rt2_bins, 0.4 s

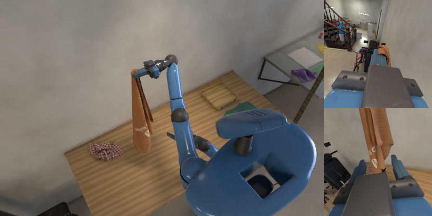R 490 70 1326, 91 42 -3, 42 -91 0, 70. L 670 188 1720, 7 100 0, 100 -7 0, 2. Base. Camera -347 618 2741, 56 -32 -77, -53 -85 -3

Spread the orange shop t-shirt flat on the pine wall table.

0 128 128 128 128 128 128 65 128 128 128 128 128 128 255 128 128 128
